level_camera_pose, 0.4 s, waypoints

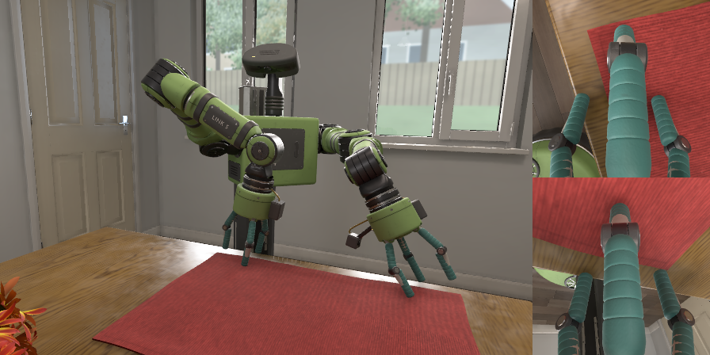R -44 276 689, -19 98 7, -76 -10 -64, 72. L 290 268 553, 43 84 -34, -21 -27 -94, 72. Camera 1042, 0 16 99, 100 -2 0
R489569422481598507424490436072 L572567388543584466479473406072

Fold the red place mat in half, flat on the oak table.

R490570422481598507424490436056 L572568389543584466479473406056
